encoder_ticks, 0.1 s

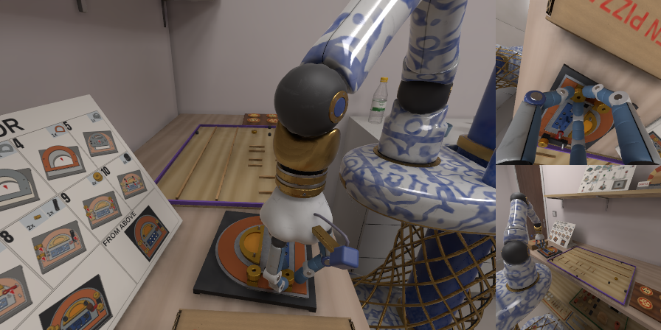R joints -56 42 -10 89 8 50 48, 405 392 44, 1 -1 -100, 100 -8 1, 16, tips 0 -15 145, 13 8 146, -15 8 146. Torso joints 550. Base. Camera 451 669 348, 5 -90 -42, -100 -6 1
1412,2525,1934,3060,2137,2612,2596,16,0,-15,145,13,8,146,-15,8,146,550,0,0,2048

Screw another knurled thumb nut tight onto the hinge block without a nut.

1351,2532,1843,3063,2219,2620,2895,1,0,-8,142,2,4,140,-3,0,139,551,0,0,2048
